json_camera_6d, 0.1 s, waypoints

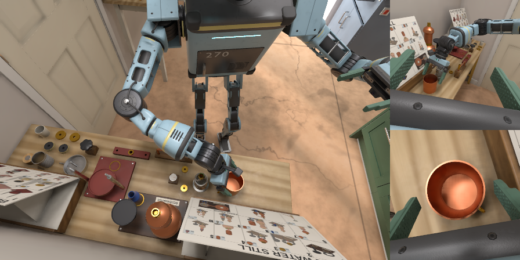R 143 199 820, 49 54 68, -26 84 -48, 106. L 462 -110 593, -96 26 -1, -23 -82 52, 110. Base. Camera 900, -1 -49 -87
{"right": {"position": [0.143, 0.199, 0.820], "rotation": [0.831, -0.056, -0.554, -0.261, 0.840, -0.476], "gripper": 0.106}, "left": {"position": [0.462, -0.110, 0.593], "rotation": [-0.125, -0.506, -0.853, -0.232, -0.821, 0.521], "gripper": 0.110}, "base": [0.000, 0.000, 0.000]}

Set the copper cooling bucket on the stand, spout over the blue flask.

{"right": {"position": [0.155, 0.212, 0.837], "rotation": [0.831, -0.056, -0.554, -0.262, 0.839, -0.477], "gripper": 0.106}, "left": {"position": [0.462, -0.110, 0.593], "rotation": [-0.126, -0.505, -0.854, -0.234, -0.821, 0.520], "gripper": 0.110}, "base": [0.000, 0.000, 0.000]}
